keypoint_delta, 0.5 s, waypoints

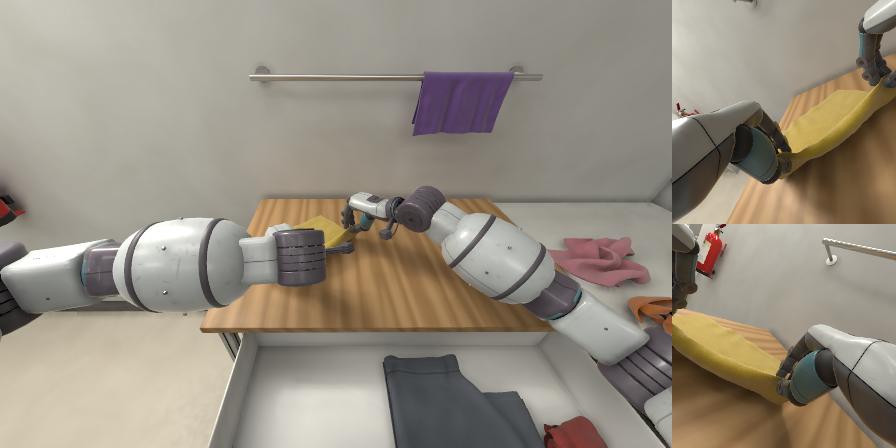R 49 444 597, -27 91 32, -59 -42 69, 0, tips 22 50 152, 30 71 154, 6 70 153. L -130 444 443, -16 95 26, 49 30 -82, 2, tips 21 -48 152, 30 -71 153, 6 -71 153. Base. Head 0 36. Camera 681, 0 59 81, 100 0 0

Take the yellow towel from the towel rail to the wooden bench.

R525534472491495508491493507t501510497i499491497m500500499 L521533473495496509500498501t502491497i500507498m499501500 B500500500
